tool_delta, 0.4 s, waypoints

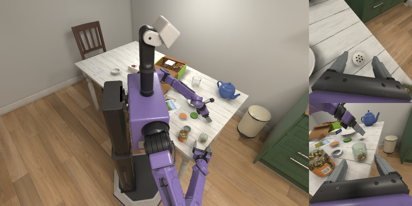R 349 924 560, 32 27 91, 95 -1 -32, 82. L 444 912 800, 62 79 1, 1 0 -100, 72. Base. Camera 966, 3 70 71, 100 -4 0

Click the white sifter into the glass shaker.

R501500553500500500500 L489499532500500500500 B500500500
